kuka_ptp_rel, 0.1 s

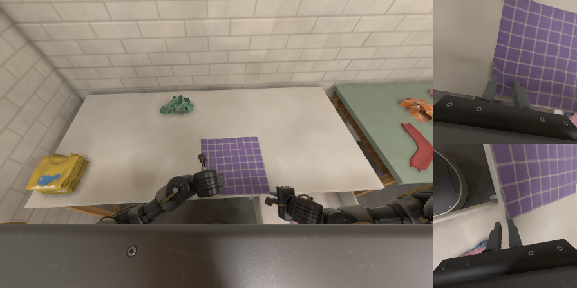R joints 34 55 -111 131 32 -67 -21, 302 -246 828, 45 12 -88, 89 4 46, 15. L joints 11 8 -54 117 -24 -105 81, 366 30 869, 40 1 -92, 4 -100 0, 30. Torso joints 845. Base. Head 0 57. Camera 120 -1 1527, 54 0 -84, 0 -100 0

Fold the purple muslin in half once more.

R: PTP_REL {A1 0.02, A2 -0.48, A3 1.12, A4 1.67, A5 -1.16, A6 -2.86, A7 3.36}
R: GRIP(16.8)
L: PTP_REL {A1 0.04, A2 0.00, A3 1.39, A4 0.45, A5 0.59, A6 -0.60, A7 -0.69}
